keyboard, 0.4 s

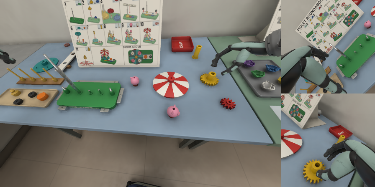R 264 254 291, -41 91 -9, -22 0 98, 35, tips 13 16 105, 20 63 105, 5 63 105. L -319 107 149, 0 100 0, -17 0 -99, 81, tips 13 10 103, 20 -89 104, 5 -90 105. Base. Head 11 26. Camera 312, -7 79 61, 100 8 0

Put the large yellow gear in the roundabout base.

R> a11 f24 s2
